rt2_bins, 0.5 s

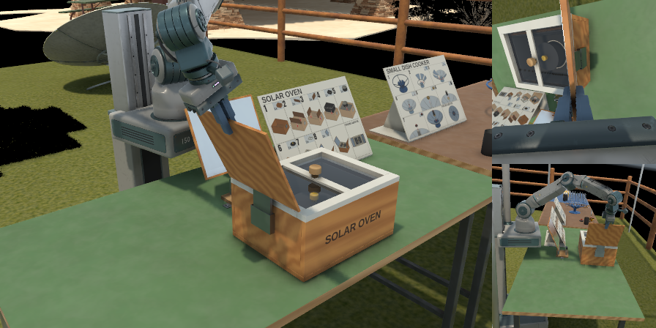R 574 -303 351, 9 42 -90, -17 -89 -43, 6. Base. Camera 1206 -980 656, -61 69 -39, 76 65 -2

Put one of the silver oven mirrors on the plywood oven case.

0 128 128 114 128 128 128 255 128 128 128
